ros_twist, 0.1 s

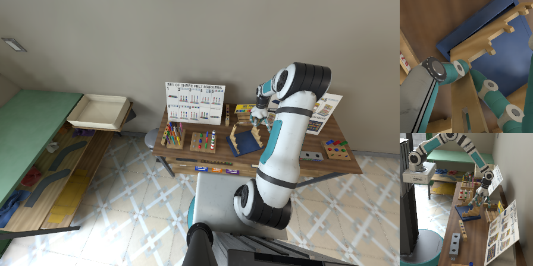R 579 -140 131, -21 -14 -97, -43 90 -4, 1, tips 0 -10 147, 100 -33 140, 4 7 146, -5 6 146, -89 -29 145. Base. Camera 11 193 902, 51 5 -86, 10 -99 0

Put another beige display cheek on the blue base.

twist: {linear: {x: 0.024, y: 0.004, z: -0.006}, angular: {x: 0.00, y: 0.00, z: 0.00}}
gripper: {position: 0.000}
thumb: {thumb_x: 0.000, thumb_y: 0.000, thumb_z: 0.000}
index: {index_x: 0.000, index_y: 0.000, index_z: 0.000}
middle: {middle_x: 0.000, middle_y: 0.000, middle_z: 0.000}
ring: {ring_x: 0.000, ring_y: 0.000, ring_z: 0.000}
little: {little_x: 0.000, little_y: 0.000, little_z: 0.000}
cmd_vel: {linear: {x: 0.000, y: 0.000}, angular: {z: 0.00}}
